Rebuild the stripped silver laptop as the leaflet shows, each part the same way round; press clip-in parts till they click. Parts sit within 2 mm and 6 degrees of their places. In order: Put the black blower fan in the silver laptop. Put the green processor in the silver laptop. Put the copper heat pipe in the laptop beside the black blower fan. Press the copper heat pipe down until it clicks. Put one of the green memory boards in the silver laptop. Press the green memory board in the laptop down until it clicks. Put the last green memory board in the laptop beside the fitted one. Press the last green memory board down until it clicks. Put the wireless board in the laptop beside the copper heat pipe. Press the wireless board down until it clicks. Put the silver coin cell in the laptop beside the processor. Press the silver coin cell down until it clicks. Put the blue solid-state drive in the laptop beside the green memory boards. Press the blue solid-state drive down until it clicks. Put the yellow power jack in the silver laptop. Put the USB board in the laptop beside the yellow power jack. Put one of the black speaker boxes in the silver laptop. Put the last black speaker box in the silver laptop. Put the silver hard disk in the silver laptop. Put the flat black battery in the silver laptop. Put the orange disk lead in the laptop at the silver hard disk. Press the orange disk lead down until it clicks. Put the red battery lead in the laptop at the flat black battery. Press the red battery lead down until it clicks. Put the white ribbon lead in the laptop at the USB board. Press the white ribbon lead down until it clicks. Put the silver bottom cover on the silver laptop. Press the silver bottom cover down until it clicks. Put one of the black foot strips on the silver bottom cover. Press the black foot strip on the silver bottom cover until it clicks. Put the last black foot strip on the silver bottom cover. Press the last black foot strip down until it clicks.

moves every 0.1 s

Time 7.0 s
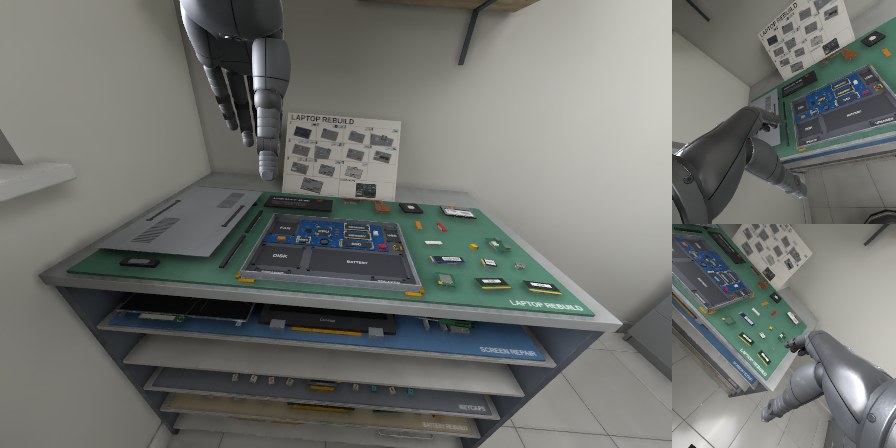C531 R618517301500600500479500598096t515488623i521606624m504606625r487607622l472604602e632520220 L485514314500600500522500402096t515512623i521394624m504394625r487393622l472396602e426496253 E487514

R499499499 L499499499
L499500499
R499500499e502500500 Le500498500
Re504498498 L499501499e499495499
Re506496497 Le498491498
R499499499e508495497 Le497489498
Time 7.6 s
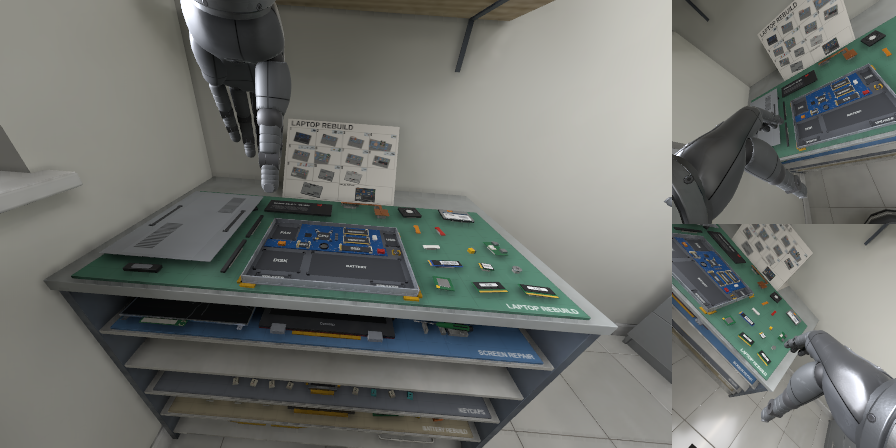C530 R618521303500600500479500598096t515488623i521606624m504606625r487607622l472604602e633522222 L485517316500600500522500402096t515512623i521394624m504394625r487393622l472396602e425498255 E487514

Re509494496 Le497487498
Re509493495 Le497486498
Re509493495 Le497485497
R499500499e509492495 Le497484497
Re508491494 Le497483496
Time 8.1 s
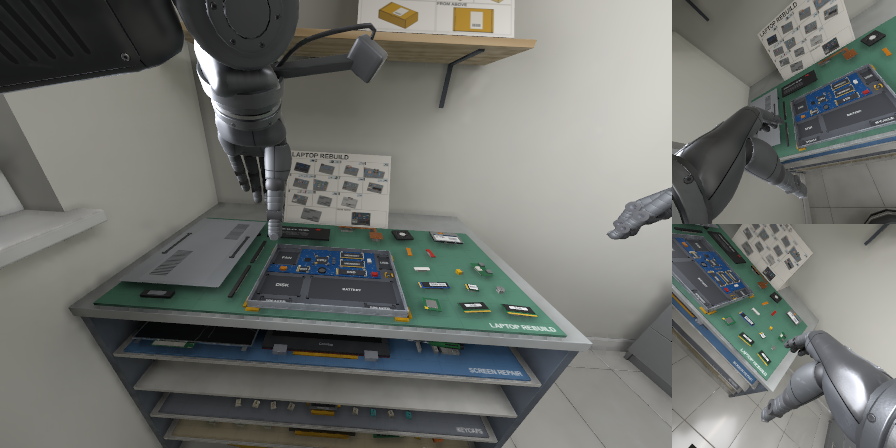C526 R616535312500600500478500598096t515488623i521606624m504606625r487607622l472604602e635533229 L482531325500600500522500402096t515512623i521394624m504394625r487393622l472396602e421505262 E487514

Re507490494 Le498483497
R499499499e506489493 Le498483497
Re505487492 L499499499e499484497
R499498499e504486491 Le499485497
Re503487492 L499499499e500487498
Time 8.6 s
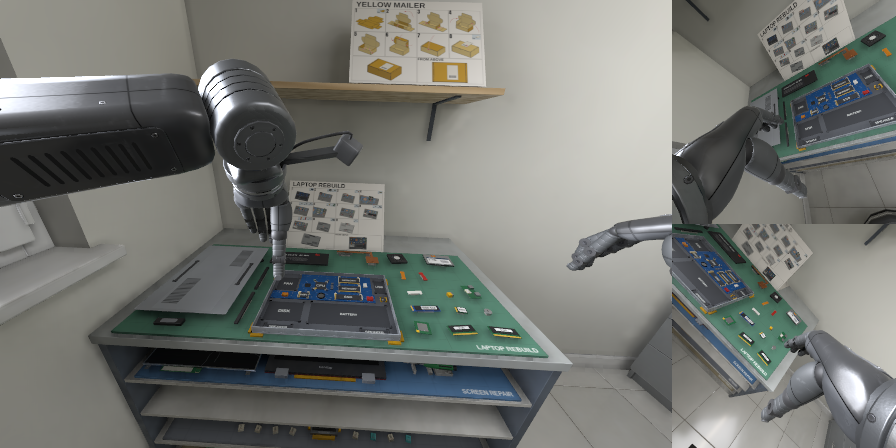C522 R613548321500600500478500597096t515488623i521606624m504606625r487607622l472604602e636540233 L480545333500600500522500403096t515512623i521394624m504394625r487393622l472396602e418510268 E487514

Re503489493 L499498499e500489498
R499498499e502491495 Le500492499
Re501493496 L499498499
hold
hold
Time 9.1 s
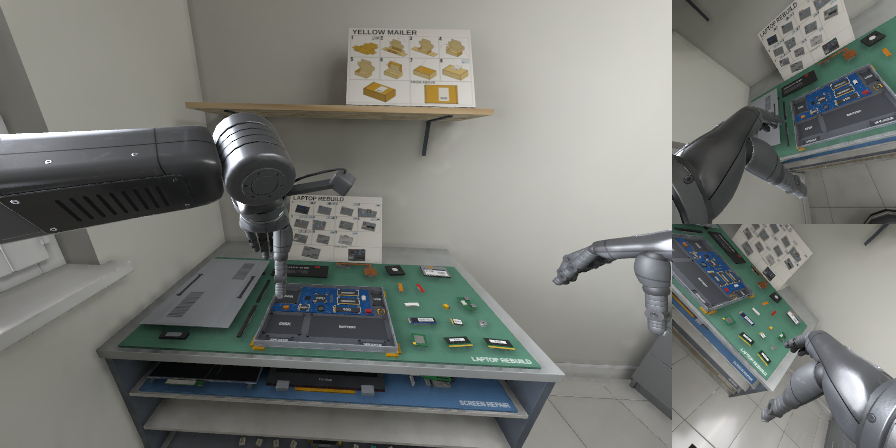C520 R612556325500600500478500597096t515488623i521606624m504606625r487607622l472604602e636543236 L479552337500600500523500403096t515512623i521394624m504394625r487393622l472396602e417514271 E487514

hold
hold
B501500500
B507498501
B518494504
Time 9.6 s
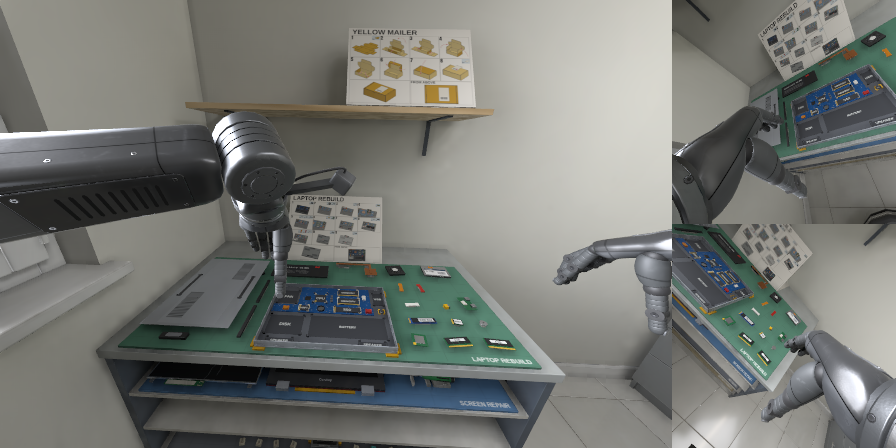C520 R612555325500600500478500597096t515488623i521606624m504606625r487607622l472604602e636543237 L479552337500600500523500403096t515512623i521394624m504394625r487393622l472396602e417514272 E487514

B531490507
B543486509
B552483510
B557482511
L499499499 B558481512
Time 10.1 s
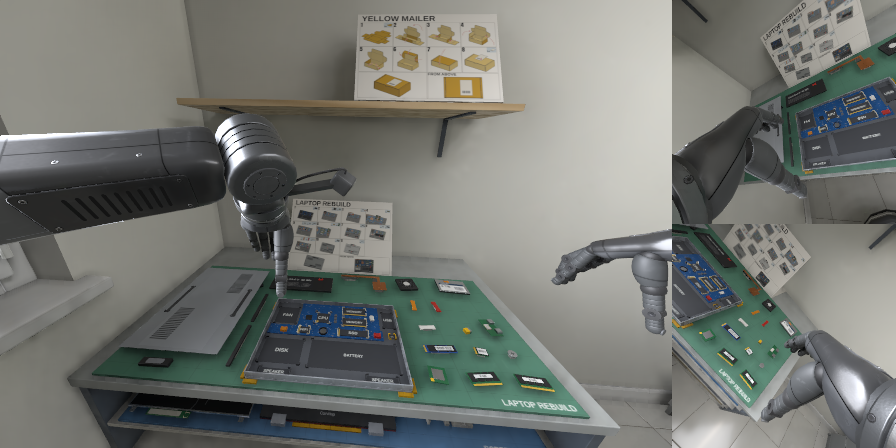C520 R612556325500600500478500597096t515488623i521606624m504606625r487607622l472604602e636543236 L479552337500600499523500403096t515512623i521394624m504394625r487393622l472396602e417514271 E487514

B557482512
B552483511
B546486510
B537488508
B524492505
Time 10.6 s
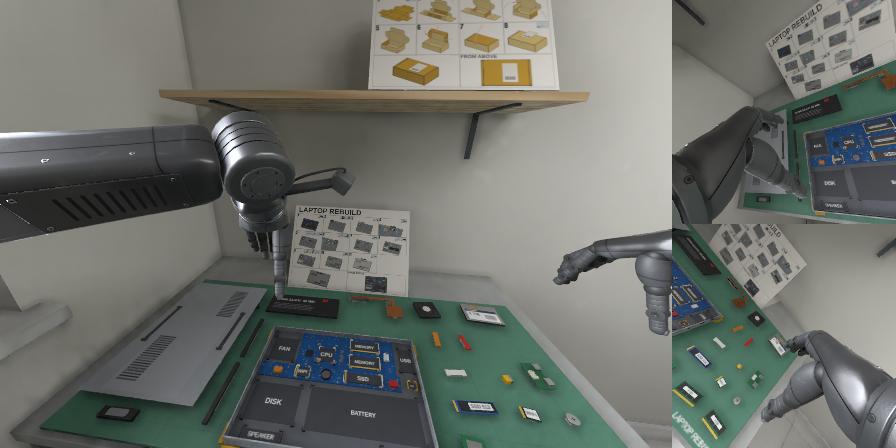C521 R612556324500600499478501597096t515488623i521606624m504606625r487607622l472604602e636543234 L479552336500600499522499403096t515512623i521394624m504394625r487393622l472396602e416514269 E487514

B511496502
hold
hold
hold
hold
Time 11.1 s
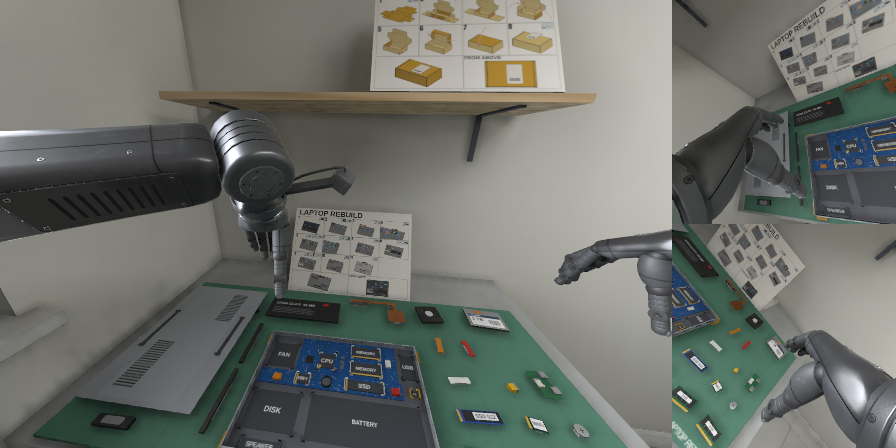C520 R612555325500600500478500597096t515488623i521606624m504606625r487607622l472604602e636543236 L479552337500600500523500403096t515512623i521394624m504394625r487393622l472396602e417514272 E487514

R499501504
hold
hold
hold
E500506
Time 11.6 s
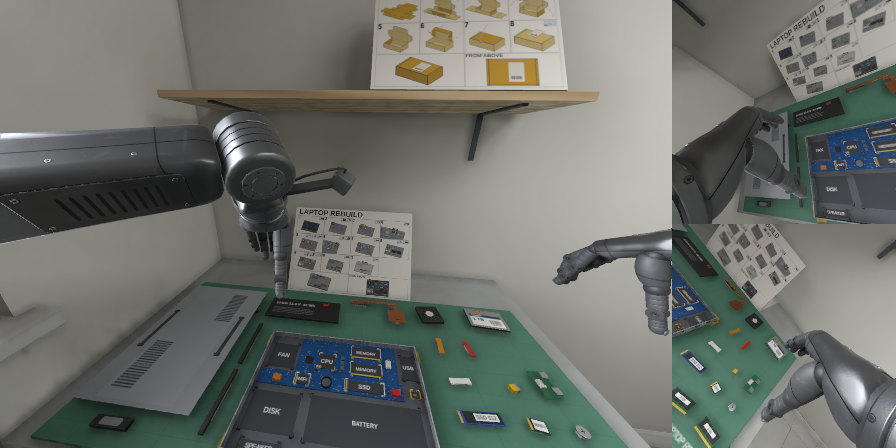C520 R612555325500600500478500597096t515488623i521606624m504606625r487607622l472604602e636543236 L479552337500600500523500403096t515512623i521394624m504394625r487393622l472396602e417514271 E487514

E502527
L499500500 E504558
E506585
E506595
E505582
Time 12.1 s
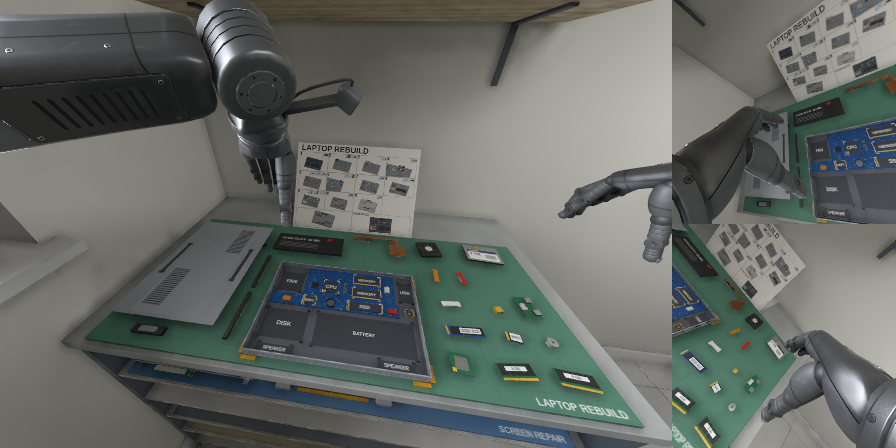C538 R614549325500600500480500598096t515488623i521606624m504606625r487607622l472604602e636537235 L481546339500600500520500402096t515512623i521394624m504394625r487393622l472396602e417507275 E488531

E504553
hold
hold
hold
hold
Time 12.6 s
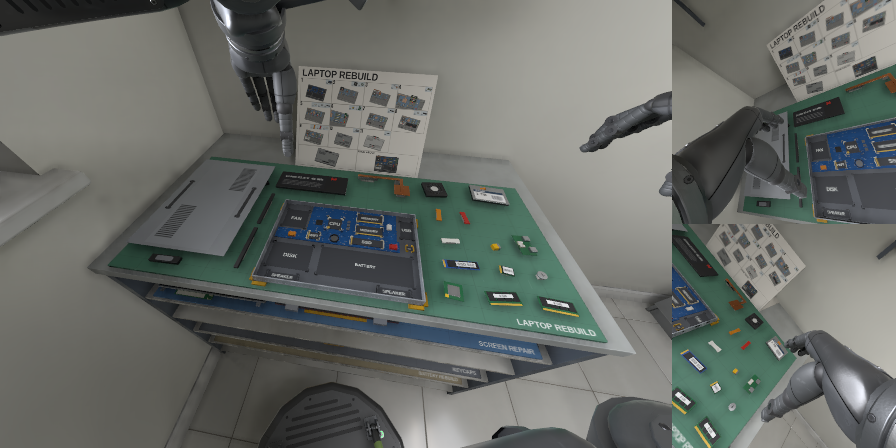C548 R616545325500600500481500598096t515488623i521606624m504606625r487607622l472604602e636533235 L483542342500600500519500402096t515512623i521394624m504394625r487393622l472396602e418504279 E489541

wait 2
R495504504500499500500
R491509510500498500500
R485517518500496500500
R481522524500495500500
R477526528500493500500
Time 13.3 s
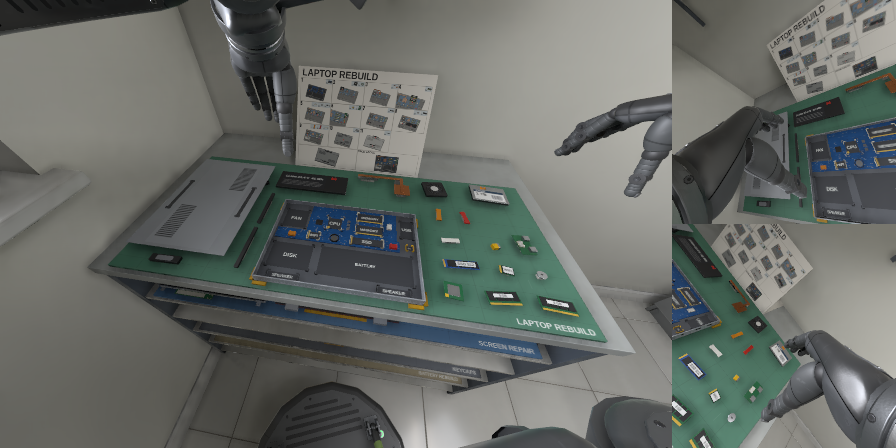C548 R612550330500600500478500597096t515488623i521606624m504606625r487607622l472604602e637536241 L483542342500600500519500402096t515512623i521394624m504394625r487393622l472396602e418504279 E489541

R476527530500492500500
R476526530500492500500
R475526531501492500500
R475525530501491500500
R475525531501491500500
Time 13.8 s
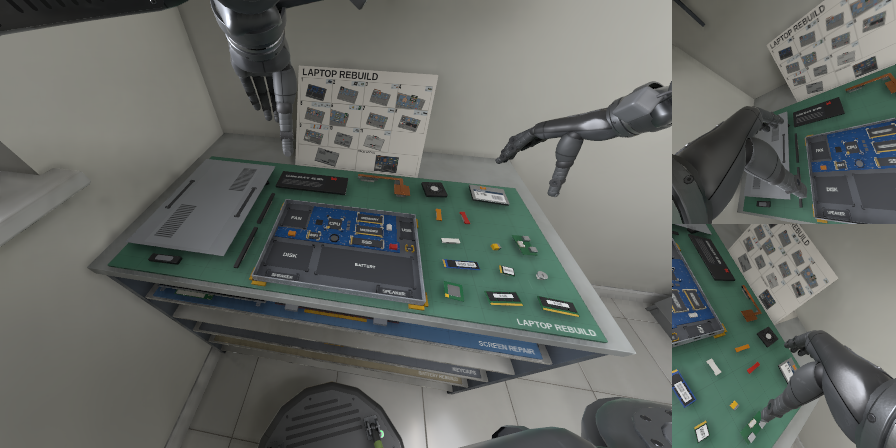C548 R599565347500600500463500593096t515488623i521606624m504606625r487607622l472604602e635550260 L483542342500600500519500402096t515512623i521394624m504394625r487393622l472396602e418504279 E489541

R475523532500492500500
R474522533500493499500
R475520534
R477519535501501500500
R481519536501510500500
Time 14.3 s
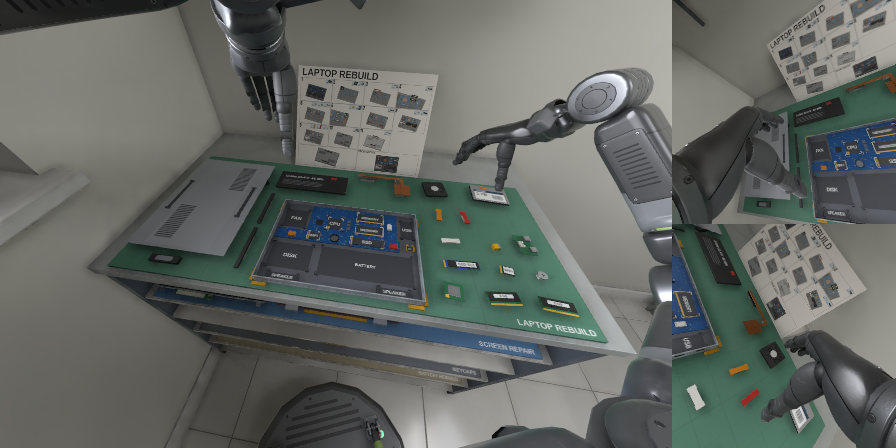C548 R589576362500600499454501589096t515488623i521606624m504606625r487607622l472604602e625565281 L483542342500600500519500402096t515512623i521394624m504394625r487393622l472396602e418504278 E489541

R484520538501519500500
R487521537501525500500
R488522535501527500500
R491519529501524499500
R494515522501520499500
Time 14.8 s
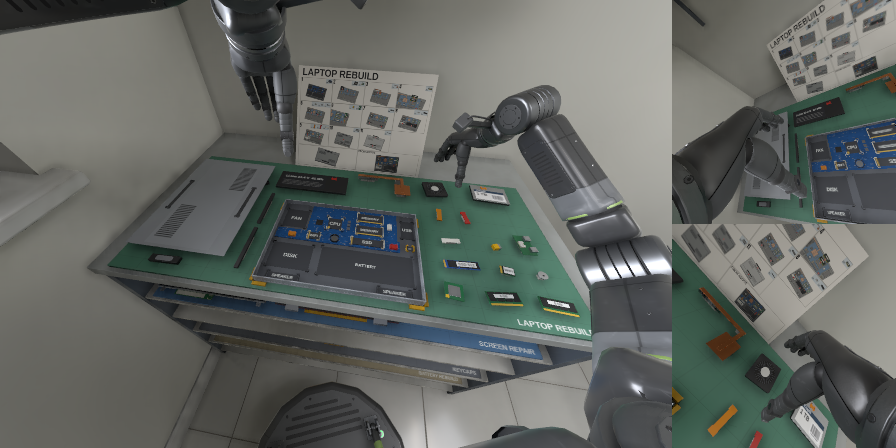C548 R582588382500600500491500600096t515488623i521606624m504606625r487607622l472604602e614572293 L483542342500600500519500402096t515512623i521394624m504394625r487393622l472396602e418503278 E489541

R497508511501512500500
hold
hold
hold
hold
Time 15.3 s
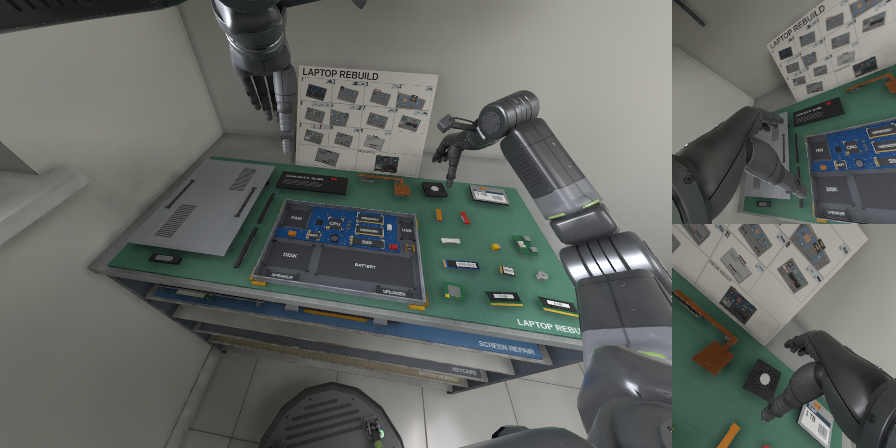C548 R581590385500600500502500600096t515488623i521606624m504606625r487607622l472604602e611573295 L483542342500600500519500402096t515512623i521394624m504394625r487393622l472396602e418503278 E489541

hold
R499498499 L499499499
R499497498
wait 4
Rr500499500
Ri501500500m501500500r500480501l501492504
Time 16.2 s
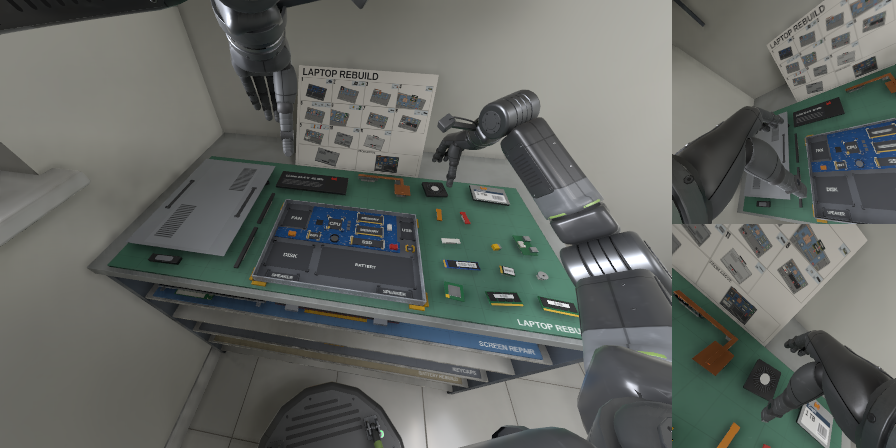C548 R581590385500600500502500600096t515488623i521606624m504606625r487606622l472604602e611573295 L483542342500600500519500402096t515512623i521394624m504394625r487393622l472396602e418503278 E489541

Ri502500500m502500500r501448487l503463506
Ri502500500r502437457l507439486
Rr502458447l506447460
Rr502486461l505473456
Rr501499487l501496474
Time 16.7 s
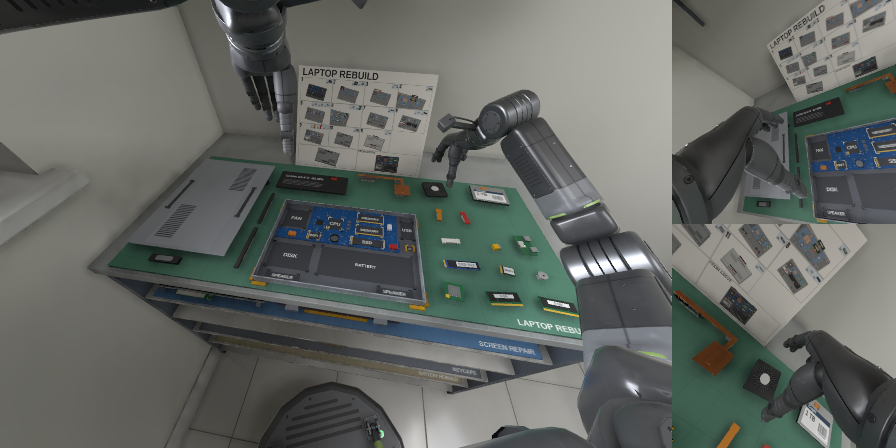C548 R581590385500600500502500600096t515488623i523606624m506606625r490540570l479538567e611573295 L483542342500600500519500402096t515512623i521394624m504394625r487393622l472396602e418503278 E489541

Rr500500498l500500491
R499500499t500502501i501494501m500497500r500500497l500501494 L498499498
R499507499t500508501i501489501m500492500l500500496e502500498 L495501493500498500500
R499515499t500511501i500487501m500488500 L491503486500497500500
R500521499t500512501i500495500m500488500 L485509475500494500500
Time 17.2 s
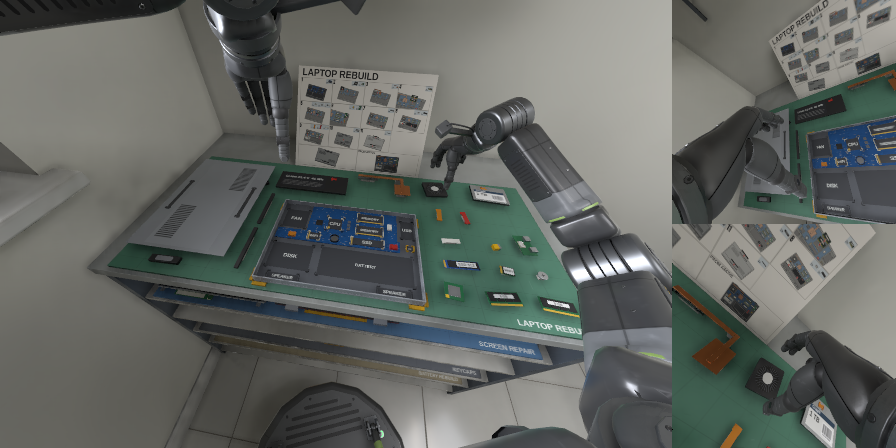C548 R581594385500600500501500600083t515497624i524593626m506596625r490540566l479539560e612573294 L481543338500600500522500402096t515512623i521394624m504394625r487393622l472396602e417503277 E489541

R500522499500500499500t500505500i500496500m500495500 L480516467500492500500
R499514499t500501500i500500499m501500500 L475523460500490500500
Rt500509500i500494500m500496500r500500499l500500499 L472526456500489500500
Rt500502500i500499500m500498500l501500500 L471527455500488500500e476501482
Rt500508501i500496501m500496500l500500499 L472527454500488500500e477501481
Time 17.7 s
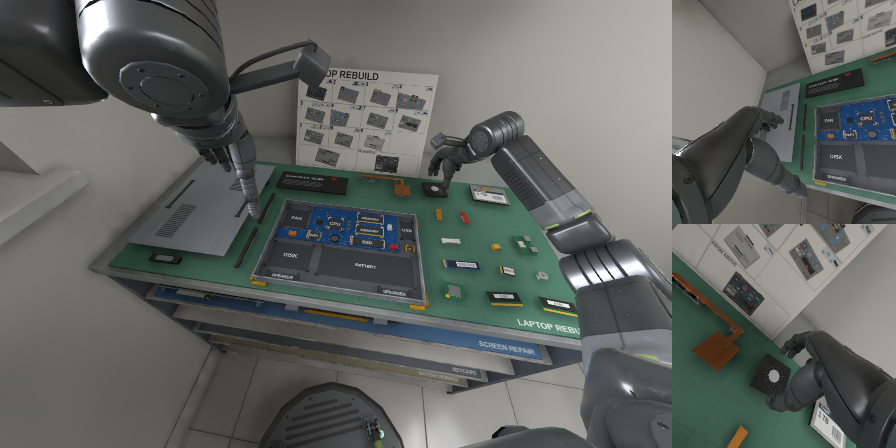C548 R581600385501600500501500600070t515505625i524589625m506591625r490540566l479539559e612575293 L470554321500600501537501407096t515512623i521394624m504394625r487393622l472396602e404504270 E489541

Rt500497500i500502500m501500500l500500501 L472527454499488500500e479502482
Rm500501500 L472527454499488500500
Rm500501500r500500501 L473525457499489500500
L476522462499490500500
Rl500500499 L482517471499492500500
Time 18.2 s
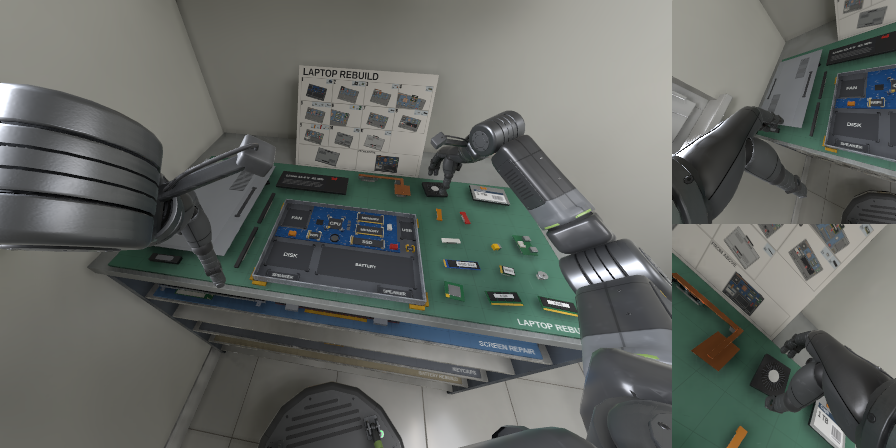C548 R581599386500600500502500600073t515503625i524591625m506591625r490540566l479539560e613575293 L456568299500600500556500417096t515512623i521394624m504394625r487393622l472396602e394506262 E489541

L488512480500495500500
L493506489
L497501495500499501500
hold
L500499499
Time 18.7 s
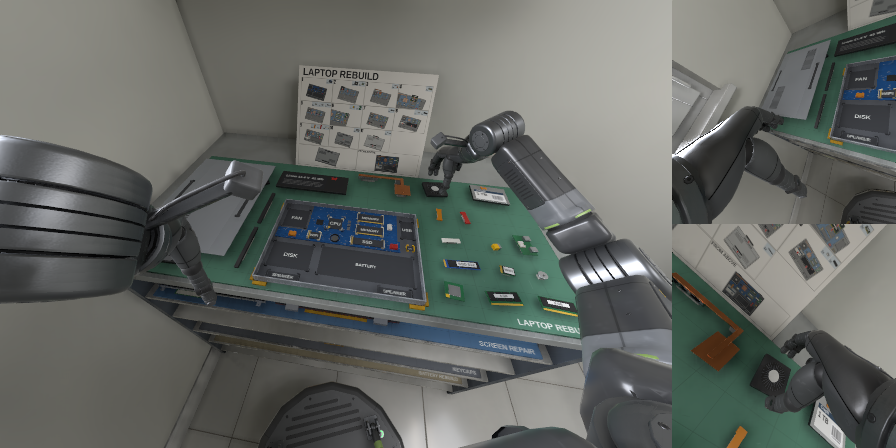C548 R581599386500600500502500600074t515503625i524591625m506591625r490540566l478539559e612575293 L454570295500600501558501419096t515512623i521394624m504394625r487393622l472396602e392507260 E489541

hold
hold
hold
L498499498
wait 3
R500506500
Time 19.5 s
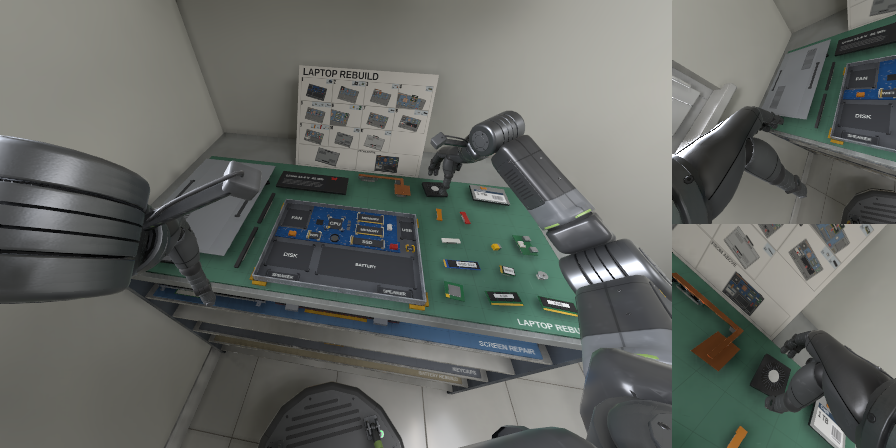C548 R581600386500600500501500600074t515503625i524591625m506591625r490540566l478539559e612575293 L453570295500600500558501419096t515512623i521394624m504394625r487393622l472396602e392507260 E489541

R500513501
R500516500500499501500
R500513499
R500507499500500500500
hold
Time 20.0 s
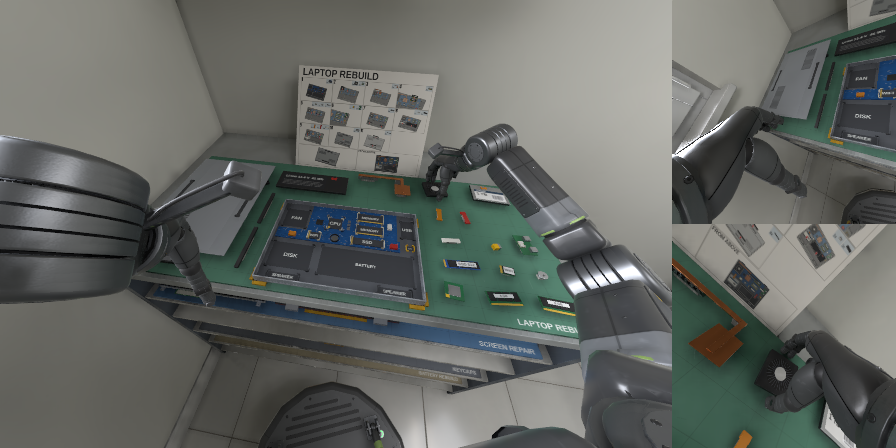C548 R581606386500600500501500600074t515503625i524591625m506591625r490540566l478539559e613578292 L453570295500600500558501419096t515512623i521394624m504394625r487393622l472396602e392507260 E489541

R499499499
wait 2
Rt500504500i500495500m500495500
hold
Rt500504500i500495500m500495500
Rt500504500i500495500m500495500
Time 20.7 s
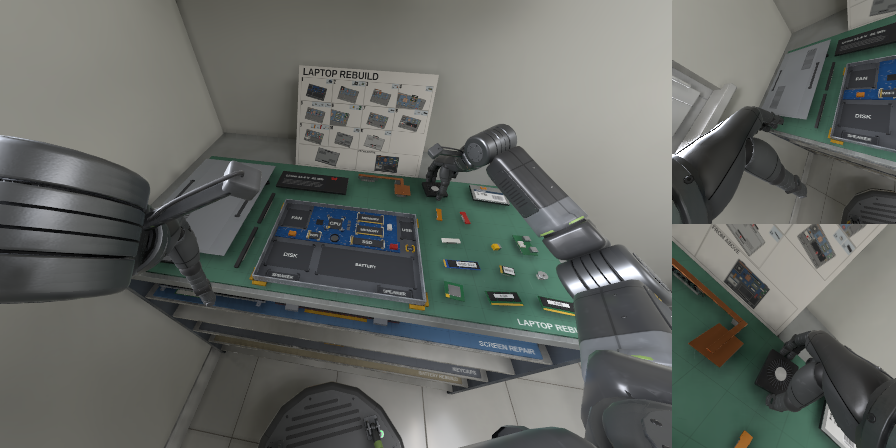C548 R581606386500600500501500600065t515506625i524586625m506586625r490540566l478539559e613578292 L453570295500600500558501419096t515512623i521394624m504394625r487393622l472396602e392507260 E489541

Rt500504500i500495500m500495500
Rt500504500i500495500m500495500
Rt500502500i500499500m500499500
Rt500507500i500498500m500498499r500501498l501500499
Rt500510500i500497500m500497499r500500497l501501497
Rt500509500r500500497
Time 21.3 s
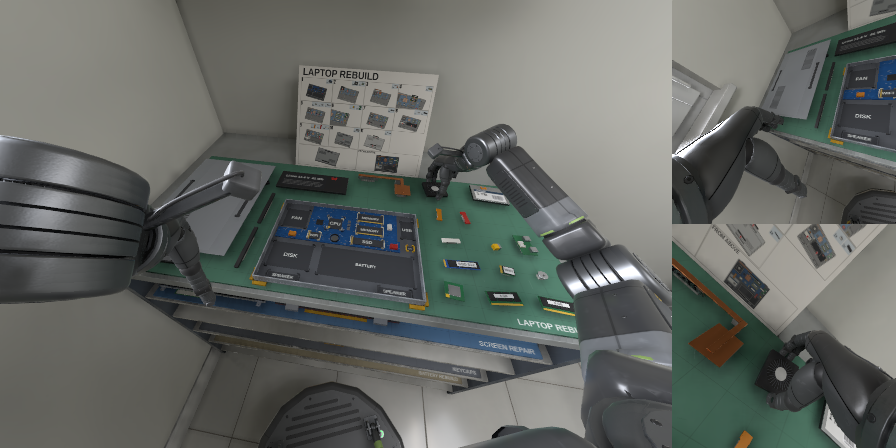C548 R581606386500600500501500600061t515508625i524583625m506583625r490540564l479539557e613578292 L453570295500600500558501419096t515512623i521394624m504394625r487393622l472396602e392507260 E489541

Rt500509500i499495500m500495500r500500497l501500497
Rr500500497l500500498
Rr500500497l500500498
hold
Rm500496499r500500497l500501498
R499498499
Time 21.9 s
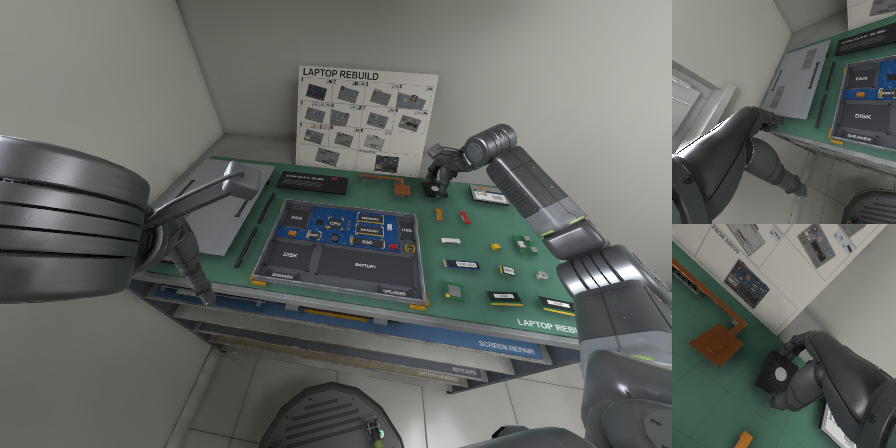C548 R581606386500600500501500600060t515508625i523583626m506583625r491540559l479540553e613578292 L453570295500600500558501419096t515512623i521394624m504394625r487393622l472396602e392507260 E489541

R499492499
R496484498t501509500r500501498l500501498
R486478495
R473478491500501500500
R459484487500502500500r499501499
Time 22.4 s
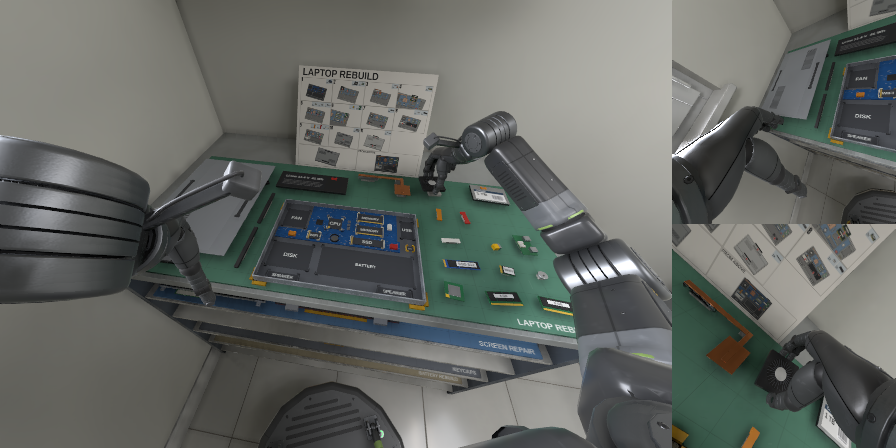C548 R575599384500600500502500600060t515508625i523583626m506583625r491541557l478541551e611576294 L453570295500600500558501419096t515512623i521394624m504394625r487393622l472396602e392507260 E489541

R450490484500502500500
R446495482500502500500
R445498481500502500500i500496500r500502499e479505515
R445499481500502500500e476505516
R445498482500502500500e472505517
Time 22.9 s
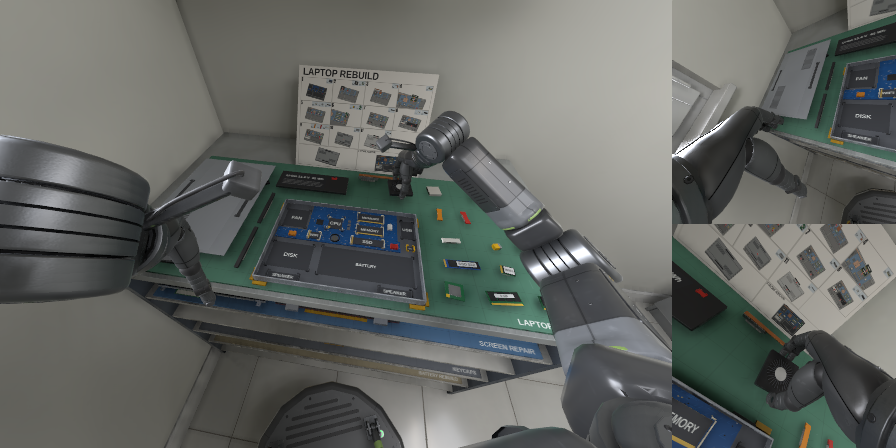C548 R548597376500600500506500600060t515508625i524583626m506583625r490543556l478541551e602579301 L453570295500600500558501419096t515512623i521394624m504394625r487393622l472396602e392507260 E489541

R446498482500502500500
R446498482499502500500
R445499482499502500500
R445499482500502500500
R445499482500502500500
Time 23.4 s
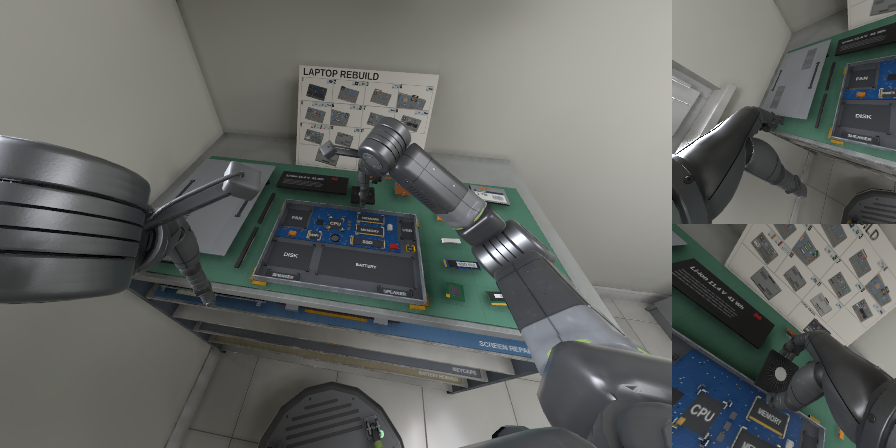C548 R521597368500600500509500600060t515508625i524583626m506583625r490543556l478541551e585582309 L453570295500600500558501419096t515512623i521394624m504394625r487393622l472396602e392507260 E489541

R446498482500502500500
R446499482500503500500e455498511
R446499482e454496509
R447499482500502500500e453496506
R447500482500502500500e455493506
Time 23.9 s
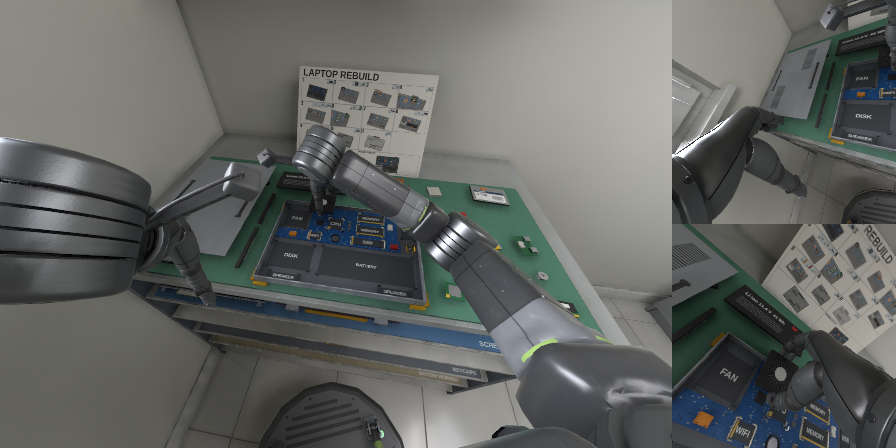C548 R497598360500600500513500599060t515508625i524583626m506583625r490543556l478541551e562582314 L453571295500600500558501419096t515512623i521394624m504394625r487393622l472396602e392507260 E489541

R451504483500502500500e463486506
R459508486e472483505 L501498499
R475512491500501500500e486486503
R489514495e497491502
R498510498e502496502
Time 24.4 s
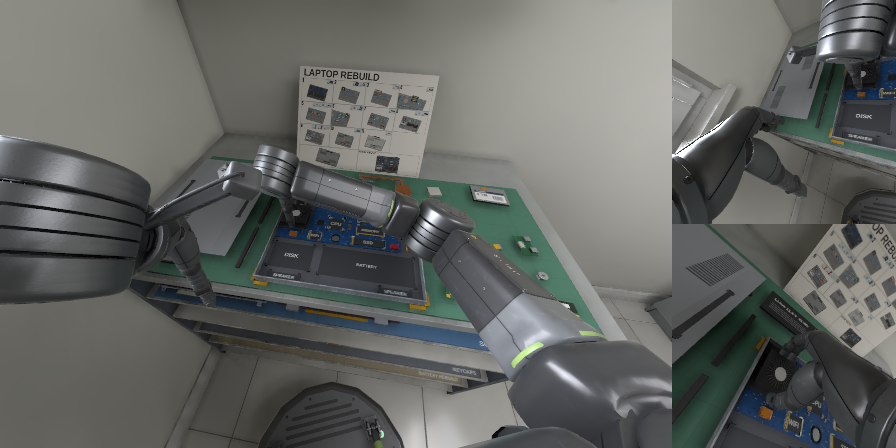C548 R479603355501600500516500599060t515508625i524583626m506583625r490543556l478541551e551576317 L454570295500600501558501419096t515512623i521394624m504394625r487393622l472396602e393507260 E489541

R501504499500500501500
hold
hold
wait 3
R502499500
R503499500
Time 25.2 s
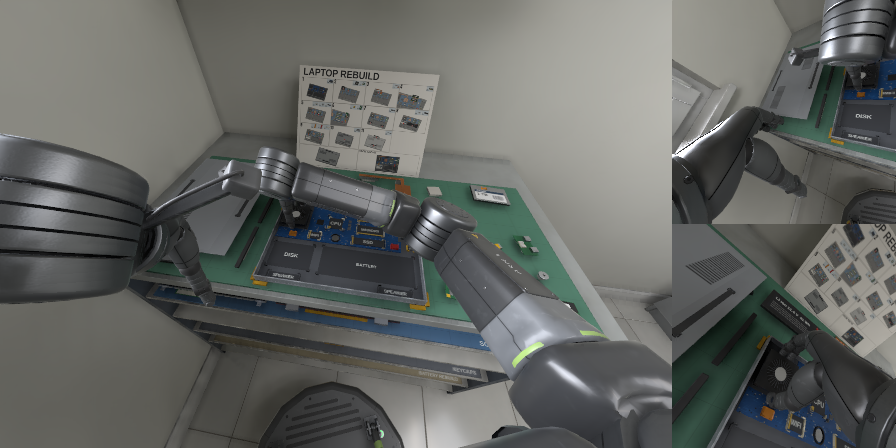C548 R479603355500600500516500599060t515508625i524583626m506583625r490543556l478541551e551575317 L454570294500600501558501419096t515512623i521394624m504394625r487393622l472396602e393507260 E489541

hold
hold
hold
R501500500
R501501501501501500500e501495501
R501503501e502493502
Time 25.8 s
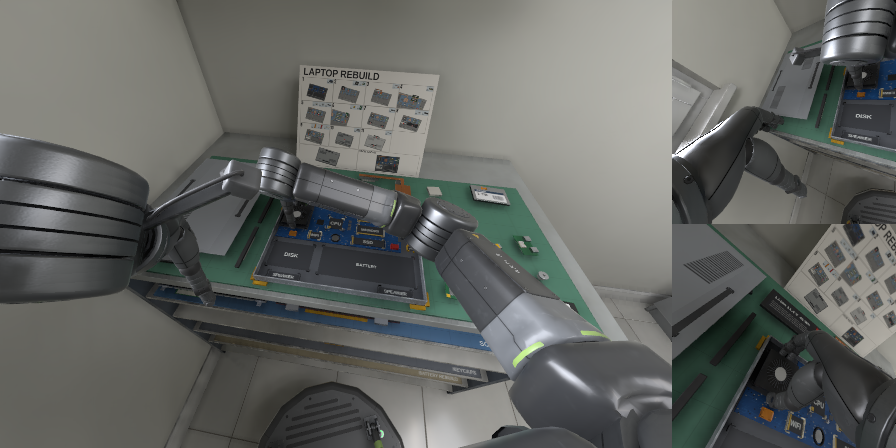C548 R480604355500600500516500599060t515508625i524583626m506583625r490543556l478541551e552575317 L454570294500600501558501419096t515512623i521394624m504394625r487393622l472396602e393507260 E489541

R501502500e502492502
R501502499e502493502
Re502494502
hold
hold
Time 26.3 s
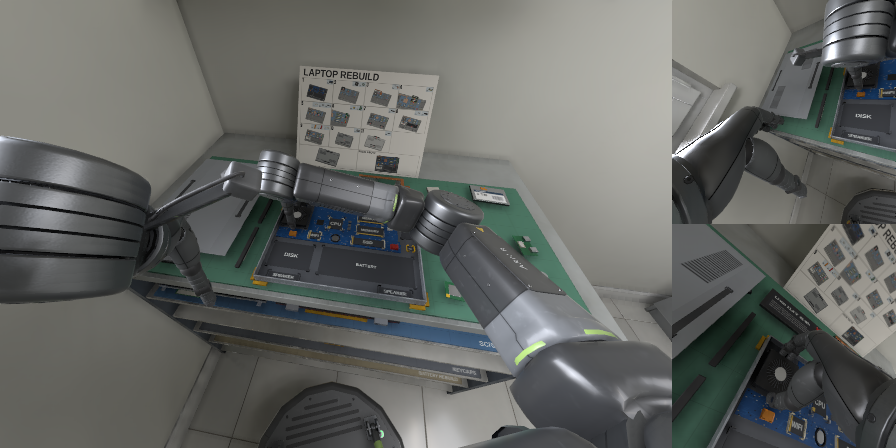C548 R480605355500600500516500599060t516508625i524583626m506583625r490543556l478541551e553572318 L454570295500600500558500419096t515512623i521394624m504394625r487393622l472396602e393507260 E489541

hold
Rt500507500i500497500m500497500
R501502499t500502500i500499500m500499500
R501501499t500499500i500501500m500501500
R501500499t500499500i500501500m500501500
R500496498t500498500i500502500m500502500e500494501
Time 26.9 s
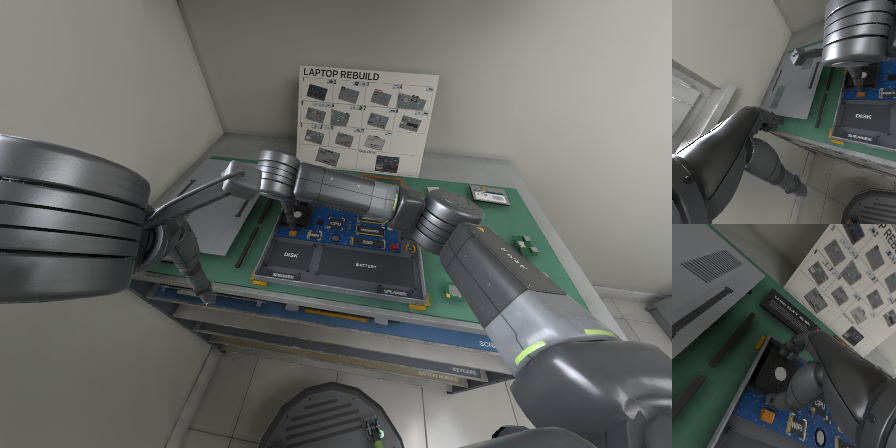C548 R480605355500600500517500599063t516507625i524585626m506585625r490543556l478541551e553572318 L454570295500600500558501419096t515512623i521394624m504394625r487393622l472396602e393507260 E489541

R500492498t500497500i500502500m500502500e500489503
R500485499t500495500i500506500m500506500r500499501l500499501e501482504
R501482499t500497500r500499502l500499504e501478505
R501483499r500498506l500499503e501479504
R501489499r500499504l501499506e501485502
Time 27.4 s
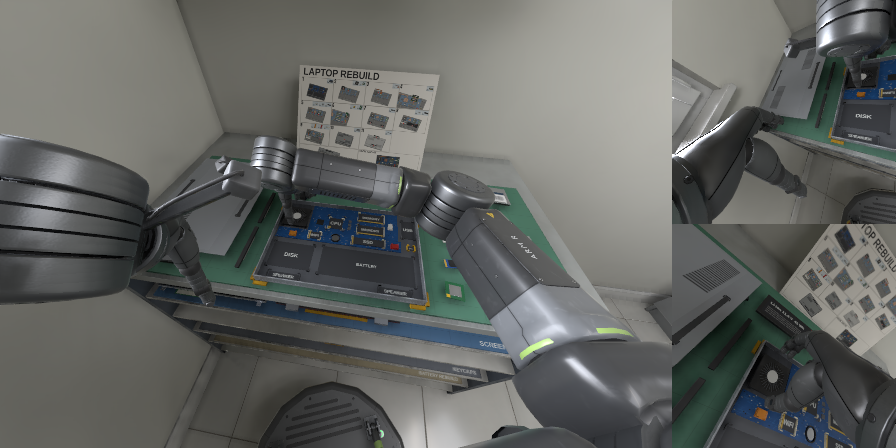C548 R480598355500600500516500599073t516503625i524591626m507590625r490541560l478540554e553563320 L454570294500600500558501419096t515512623i521394624m504394625r487393622l472396602e393507260 E489541

R501493500t499500500
Rr500498503l501499504
Rr500498503l500500502
Rr500499503
R501499499l500500501
Ri499501500m500499500
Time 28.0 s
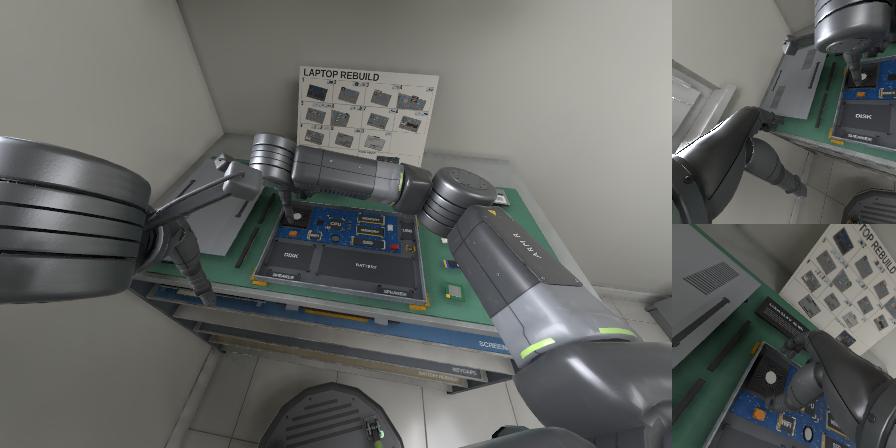C548 R480598355500600500516500599073t515503625i524591626m507591625r490539564l478539560e554562320 L454570295500600500558501419096t515512623i521394624m504394625r487393622l472396602e393507260 E489541

Rt500497500i497505500m499487497
Rt500491500i495510500m498465482r500500501
Rt500487499i493512499m499459463
Rt500489498i494509498m501469454r500501501
hold
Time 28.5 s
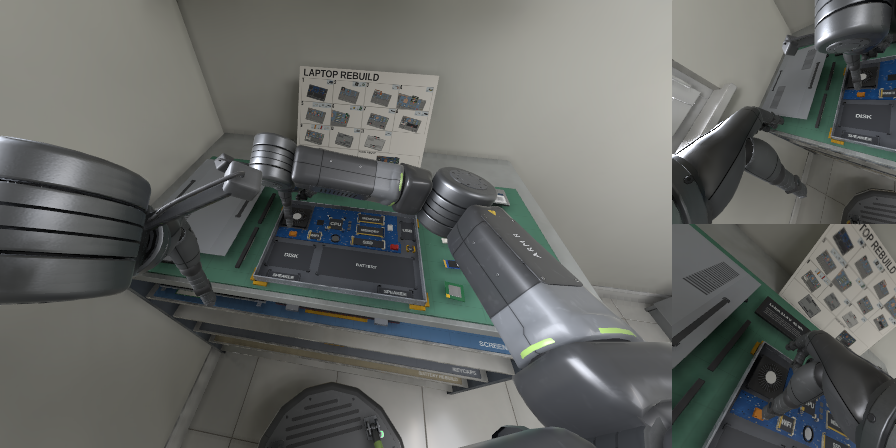C548 R480598355500600500516500599070t515490624i517603625m505547589r490540565l479539560e554562320 L454570295500600501558501419096t515512623i521394624m504394625r487393622l472396602e393507260 E489541

Rm501497486
Rm500500496
Rm500500499
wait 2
R506497496500495500500t500509501i500496501
R513495492500488500500t500515502i500491502
